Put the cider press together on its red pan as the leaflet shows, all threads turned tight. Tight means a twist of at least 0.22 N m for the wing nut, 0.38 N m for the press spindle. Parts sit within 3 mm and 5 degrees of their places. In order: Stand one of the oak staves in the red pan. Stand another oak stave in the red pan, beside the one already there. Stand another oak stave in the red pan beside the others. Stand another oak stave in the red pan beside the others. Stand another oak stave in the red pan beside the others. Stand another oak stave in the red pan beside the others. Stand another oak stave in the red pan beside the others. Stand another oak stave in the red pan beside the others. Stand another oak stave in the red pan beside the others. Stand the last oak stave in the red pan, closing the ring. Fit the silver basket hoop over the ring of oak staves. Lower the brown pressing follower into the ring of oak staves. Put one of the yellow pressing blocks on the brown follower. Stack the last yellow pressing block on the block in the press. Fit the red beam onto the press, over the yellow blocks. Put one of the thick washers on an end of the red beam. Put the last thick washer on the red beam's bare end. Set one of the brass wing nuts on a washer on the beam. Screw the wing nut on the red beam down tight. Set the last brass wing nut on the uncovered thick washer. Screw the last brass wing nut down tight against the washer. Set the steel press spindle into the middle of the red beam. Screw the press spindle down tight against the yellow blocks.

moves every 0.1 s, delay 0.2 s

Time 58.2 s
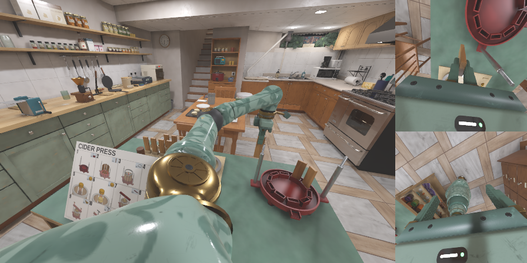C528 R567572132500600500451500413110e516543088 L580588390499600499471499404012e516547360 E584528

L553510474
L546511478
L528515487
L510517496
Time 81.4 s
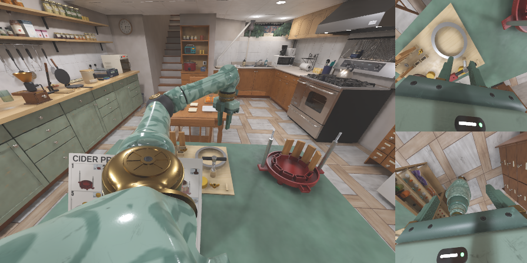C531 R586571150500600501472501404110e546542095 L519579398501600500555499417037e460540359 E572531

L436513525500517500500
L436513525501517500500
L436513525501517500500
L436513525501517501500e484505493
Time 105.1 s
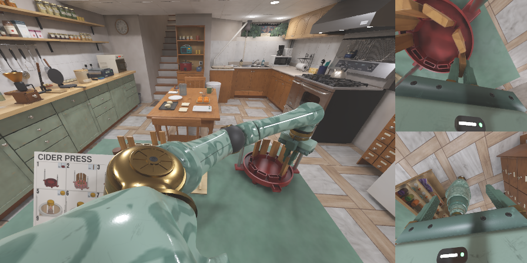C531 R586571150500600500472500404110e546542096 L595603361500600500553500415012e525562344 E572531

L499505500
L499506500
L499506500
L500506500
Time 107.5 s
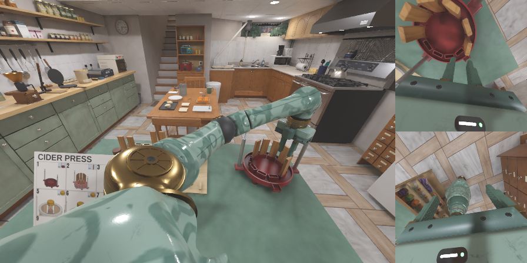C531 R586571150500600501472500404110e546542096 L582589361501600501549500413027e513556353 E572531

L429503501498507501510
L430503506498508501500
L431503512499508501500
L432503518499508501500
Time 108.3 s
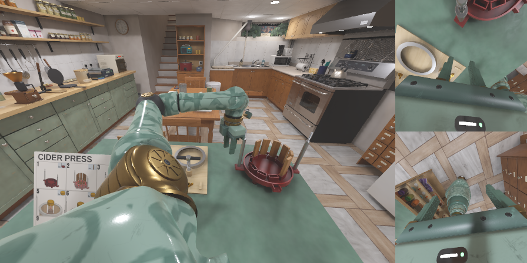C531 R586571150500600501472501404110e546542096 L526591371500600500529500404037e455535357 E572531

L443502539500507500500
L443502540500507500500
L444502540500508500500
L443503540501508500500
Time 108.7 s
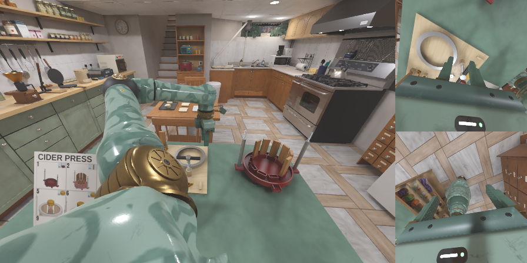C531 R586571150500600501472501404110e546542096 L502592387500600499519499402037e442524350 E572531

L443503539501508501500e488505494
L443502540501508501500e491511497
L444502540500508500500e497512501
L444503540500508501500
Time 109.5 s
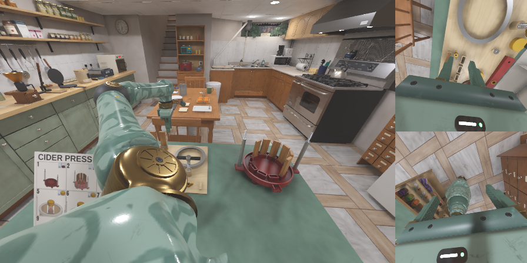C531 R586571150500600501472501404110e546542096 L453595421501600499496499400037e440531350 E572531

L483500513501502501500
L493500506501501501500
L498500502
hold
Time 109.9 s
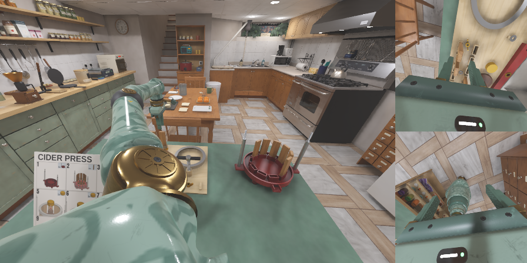C531 R586571150500600501472500404110e546542095 L446595426500600500493500400037e446536354 E572531

hold
L501508500
L501518501
L501528501
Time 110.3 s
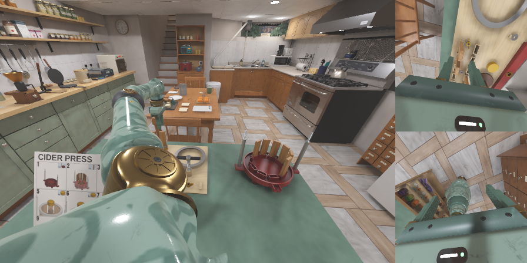C531 R586571150500600500472500404110e546542096 L446596426500600500493500400037e446536354 E572531

L500533501
L500530500
L499521500
L499510500
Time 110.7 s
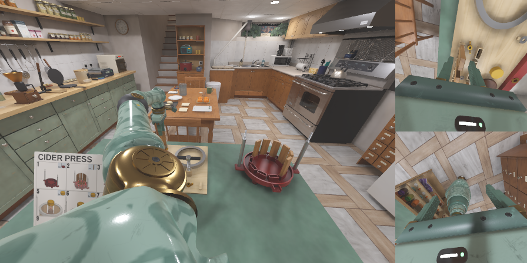C531 R586571150500600500472500404110e546542095 L447609426500600500493500400037e449540355 E572531

L500503500
hold
L500500500500500500464
hold
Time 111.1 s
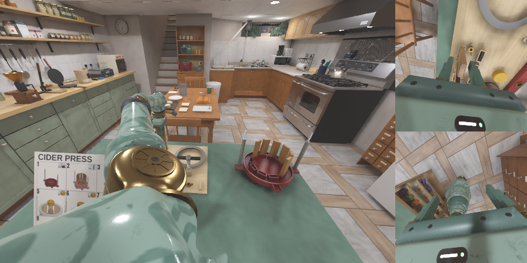C531 R586571150500600500472500404110e546542096 L447612426500600500493500400037e450541356 E572531

hold
hold
L500499499
hold
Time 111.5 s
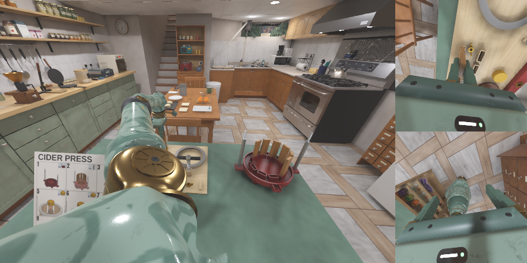C531 R586571150500600500472500404110e546542096 L447612426500600500493500400012e450541356 E572531

hold
hold
hold
L500491500
L500483500
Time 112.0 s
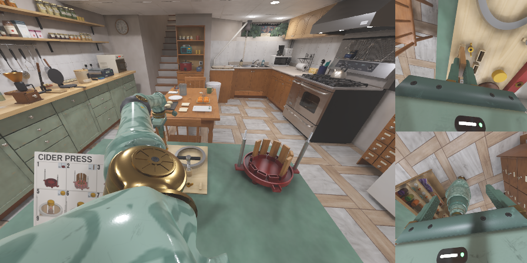C531 R586571150500600500472500404110e546542096 L447612426500600500493500400012e450541356 E572531

L500476500
L502473499
L513473497500497500500
L526476494500492500500
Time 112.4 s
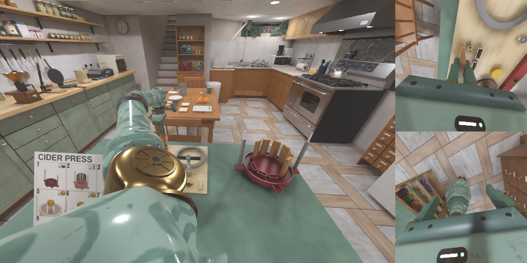C531 R586571150500600500472500404110e546542096 L447603426500600500493500400012e447538355 E572531

L544485490500487500500
L558493487499484500500
L565497486499482499500
L566498486500481499500
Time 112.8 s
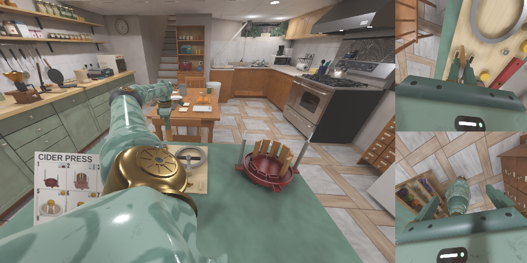C531 R586571150500600500472500404110e546542096 L464596423499600500509500400012e445533353 E572531

L566498485500481499500
L566498485499481499500
L566498485499481500500
L566498486500481500500
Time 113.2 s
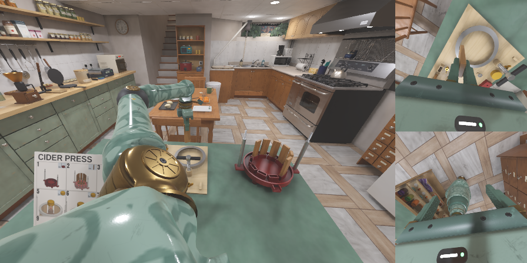C531 R586571150500600500472500404110e546542096 L491595417500600500536500407012e452535356 E572531

L566497486500481500500
L565497484500481499500
L564497481500481500500
L563497478501481500500e543513504
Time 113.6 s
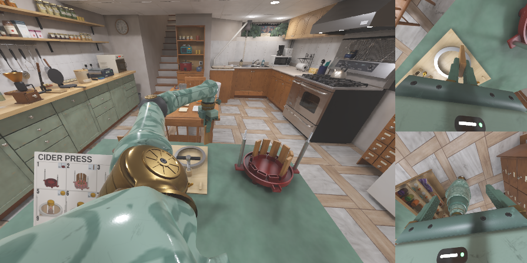C531 R586571150500600500472500404110e546542096 L519594411500600500560500420012e467545361 E572531

L561497474501481500500
L559496469500482499500
L557497465500482500500
L554497463500482500500
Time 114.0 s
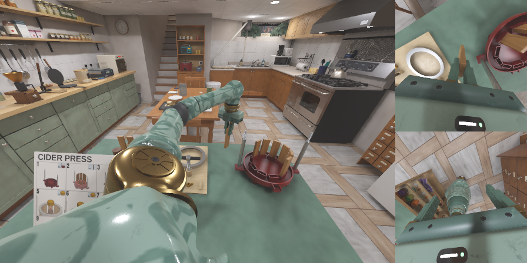C531 R586571150500600500472500404110e546542096 L544593400500600500579500439012e484549361 E572531

L549499465500483500500
L541502470500486499500
L525509482500491499500
L509514494
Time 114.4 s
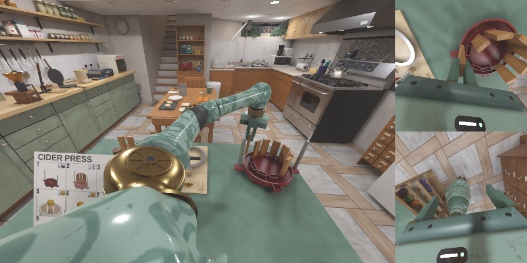C531 R586571150500600500472500404110e546542096 L567593385500600500592500461012e499550359 E572531

L500511500
hold
hold
hold
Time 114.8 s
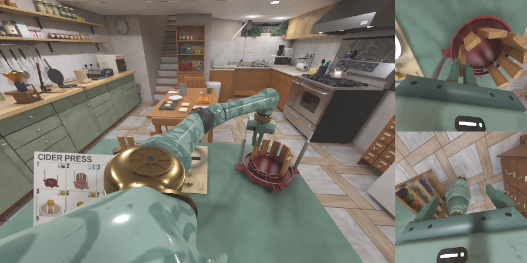C531 R586571150500600500472500404110e546542095 L568597384500600500593500462012e501552358 E572531

hold
hold
L498499500
hold
hold
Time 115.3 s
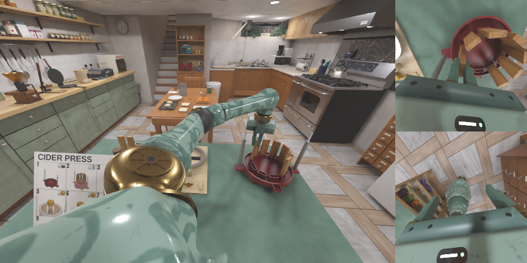C531 R586571150500600500472500404110e546542095 L567596384500600500593500462012e501552358 E572531

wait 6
L500501500
L500502499
L499504499
L499505500
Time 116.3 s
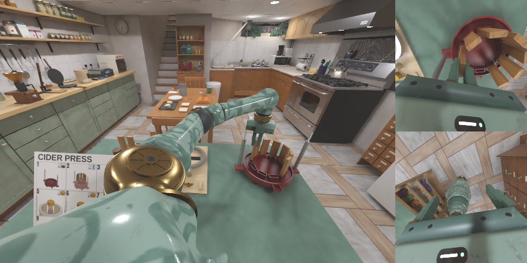C531 R586571150500600500472500404110e546542096 L567597384500600500593500462012e500552358 E572531

L499505500
L500505500
L500505500
L500505500
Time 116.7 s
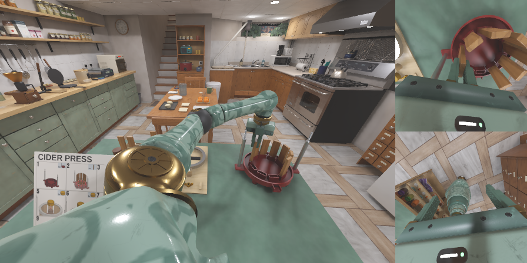C531 R586571150500600500472500404110e546542096 L567599384500600500593500462012e500553358 E572531

L499505500
L499505500
L500505500
L500505500
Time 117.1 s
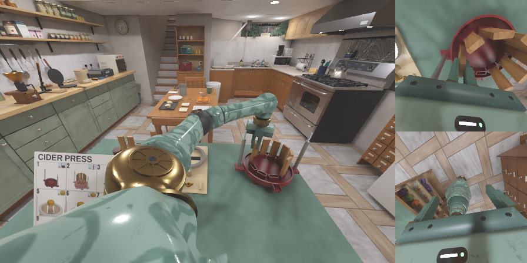C531 R586571150500600500472500404110e546542096 L567602384500600500593500462012e500554358 E572531

L500505500
L499505500
L499505500
L500505500
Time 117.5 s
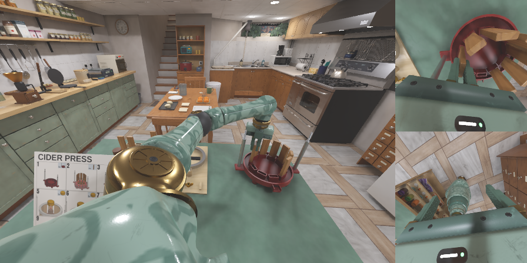C531 R586571150500600500472500404110e546542096 L567604384500600500593500462012e500555358 E572531

L500505500
L500505499
L500507500
L500500500
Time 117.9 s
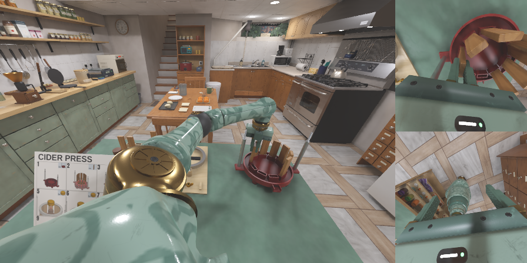C531 R586571150500600501472501404110e546542096 L567605384500600500593500462012e500556358 E572531

hold
hold
L499500500
hold
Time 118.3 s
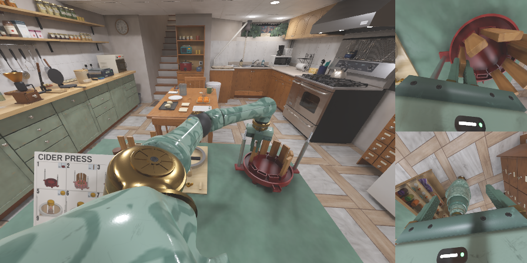C531 R586571150500600500472500404110e546542096 L567605384500600500593500462012e500555358 E572531

hold
L500500500500500500515
hold
hold
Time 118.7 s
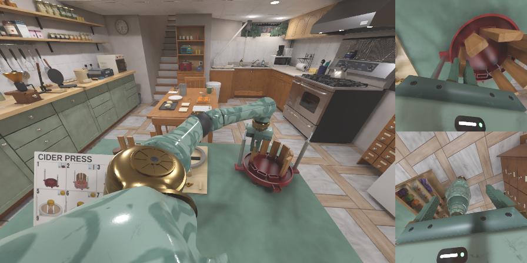C531 R586571150500600500472500404110e546542096 L567605384500600500593500462012e500556358 E572531

hold
L499496500
L499489500
L500478500
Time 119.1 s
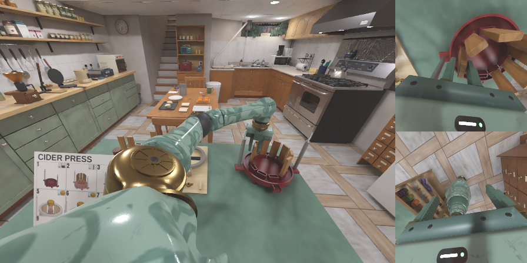C531 R586571150500600500472500404110e546542096 L567605384500600500593500462027e500555358 E572531

L500465500
L500453500
L500444500
L500442500
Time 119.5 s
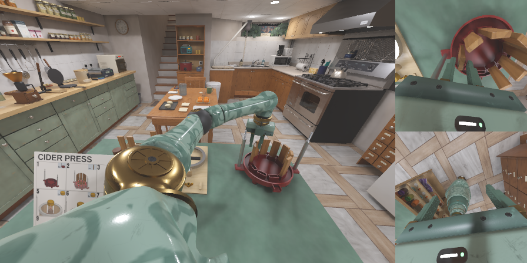C531 R586571150500600500472500404110e546542096 L567594384500600500593500462027e501550358 E572531

L500447500
L500457499
L500470500
L499483500
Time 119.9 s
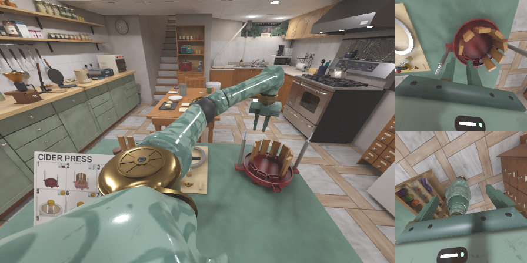C531 R586571150500600500472500404110e546542096 L567571384501600500593499462027e504539358 E572531

L500493500
L500498500
hold
hold
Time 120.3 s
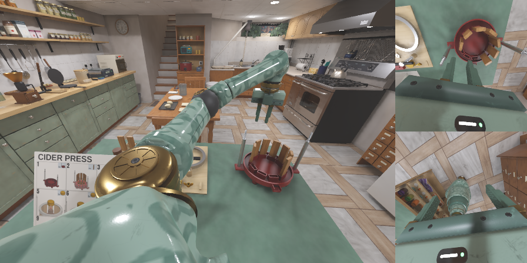C531 R586571150500600500472500404110e546542096 L567565384500600500593500462027e505537357 E572531

hold
hold
B493503500
B481508500
B469513500
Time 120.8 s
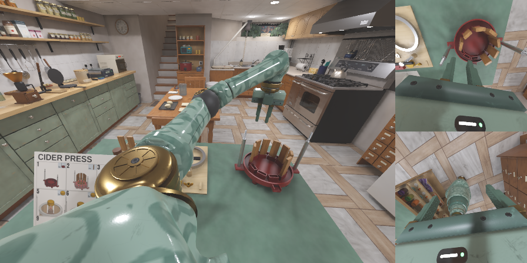C531 R586571150500600500472500404110e545542096 L567565384500600500593500462027e504537357 E572531

B462516500
B462517500
B468514500
B479509500
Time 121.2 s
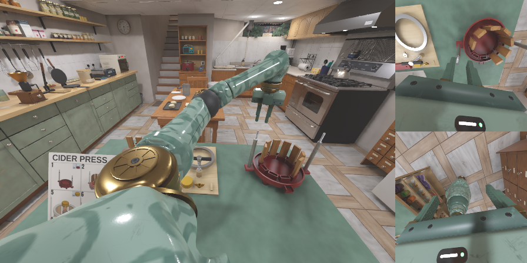C531 R586571150500600500472501404110e547542096 L567565384501600500593500462027e506537357 E572531

hold
hold
hold
hold
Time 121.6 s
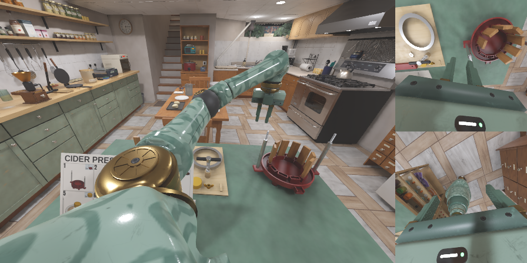C531 R586571150500600500472500404110e545542096 L567565384500600500593500462027e505537357 E572531

hold
hold
hold
L492502504500502500500
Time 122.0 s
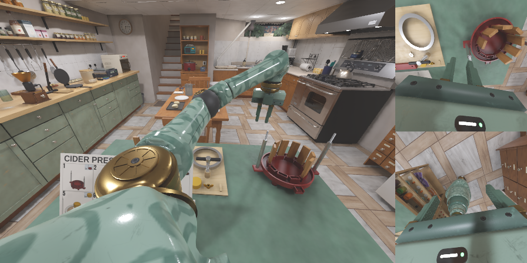C531 R586571150500600500472500404110e546542096 L567565384500600500593500462027e506537357 E572531

L481503509500505500500
L467506516500509500500
L456509521500512500500
L447512524500514500500
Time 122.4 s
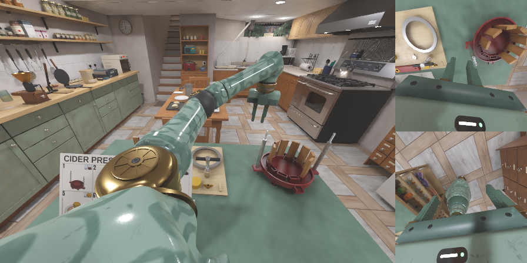C531 R586571150500600501472500404110e546542096 L560567388500600500590500456027e499538359 E572531

L441513525500515500510
L437513525499516500500
L436513524499517500500
L436514521500517501500
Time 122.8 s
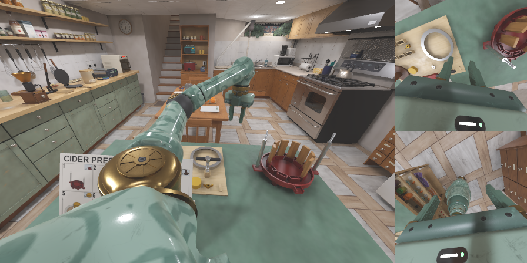C531 R586571150500600501472501404110e546542095 L537572398501600500578500438037e478542362 E572531

L435514519500517501500
L434513517500517500500
L434513515500517500500
L433513513500517500500
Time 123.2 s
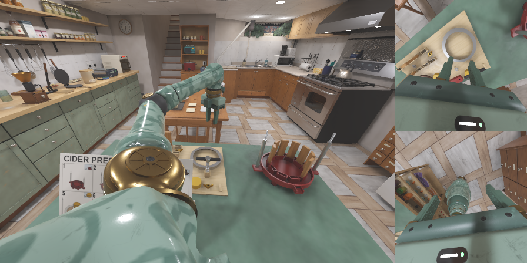C531 R586571150500600501472501404110e546542096 L509578406500600500561500420037e457539358 E572531

L433513511500518500500
L433513508500518500500e466497483
L432514506500517500500e469502483
L433514503500517500500e471505482
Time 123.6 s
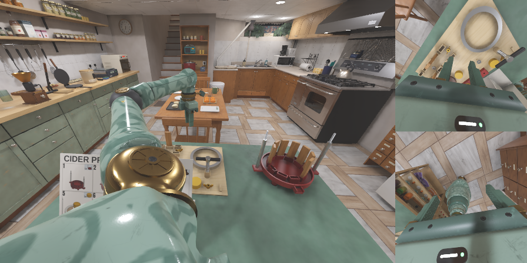C531 R586571150500600501472501404110e546542096 L481584411500600500539500408037e441535351 E572531

L433513501500517500500e473506481
L433512499500517500500e476509482
L434513498501516501500e479510484
L439512497501515501500e482511484
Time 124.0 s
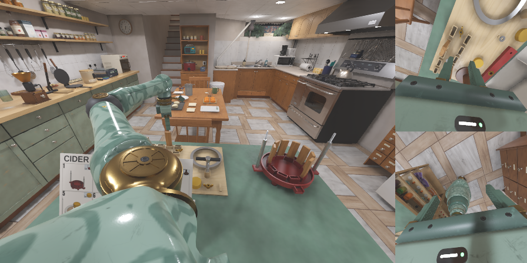C531 R586571150500600501472501404110e546542096 L450591412501600500512500401037e430537344 E572531

L446510496500514501500e487511488
L460507496500510500500
L474505498500506500500
L488502499500503501500
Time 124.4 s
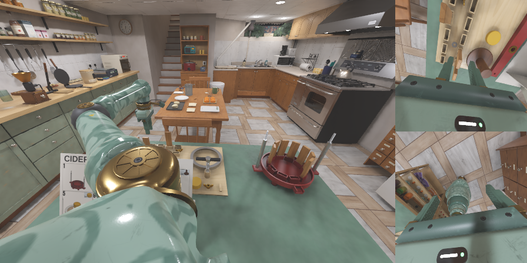C531 R586571150500600500472500404110e546542096 L430595410501600500495500400037e424542338 E572531

L496500500
hold
hold
hold
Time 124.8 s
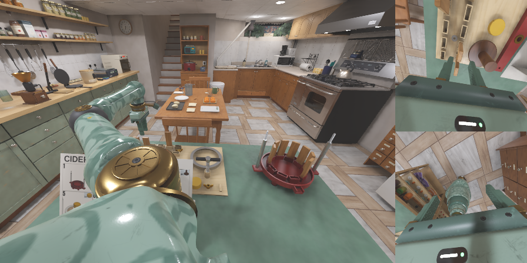C531 R586571150500600500472500404110e546542096 L428595410500600500493500400037e424543338 E572531

L500508501
L499518501500501500500
L499528502
L499533502501501500500
L499529501
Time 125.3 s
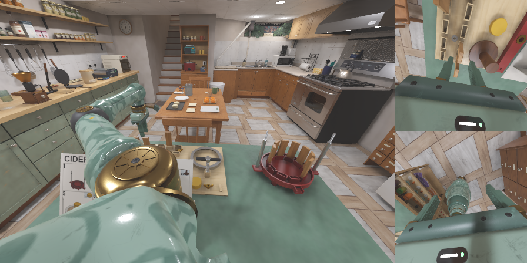C531 R586571150500600500472500404110e546542096 L427600410500600500493500400037e424546339 E572531

L499521500
L500510499
L501503500
hold
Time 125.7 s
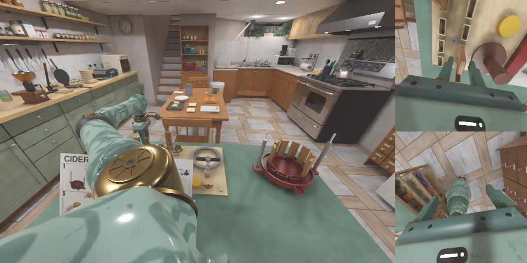C531 R586571150500600500472500404110e546542096 L427612411500600500492500400037e425549339 E572531

L500500500500500500464
hold
hold
hold
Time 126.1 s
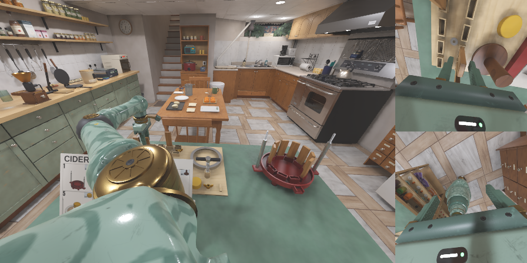C531 R586571150500600500472500404110e546542096 L427612411500600500492500400012e425550339 E572531

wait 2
L500490500
L500481500
L500474499
L502471499e499492500
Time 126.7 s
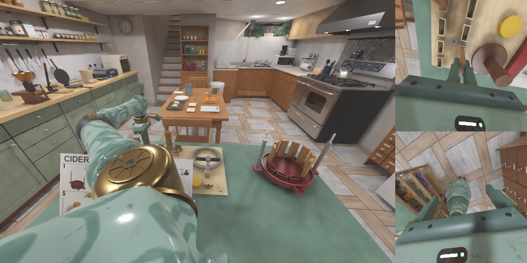C531 R586571150500600500472500404110e546542095 L428609411500600500492500400012e424548338 E572531

L516472495e497491498
L533476490
L550482484
L561489480
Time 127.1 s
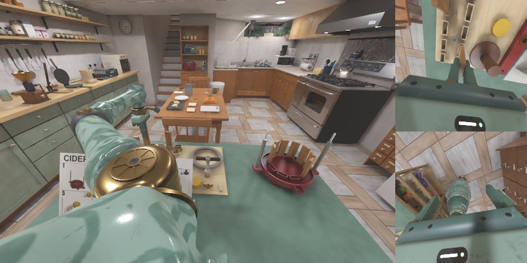C531 R586571150500600500472500404110e546542095 L432598410500600501492501400012e423543337 E572531

L568492479
L569492479e509491509
L569492478e514493514
L569492478499500499500e519492517
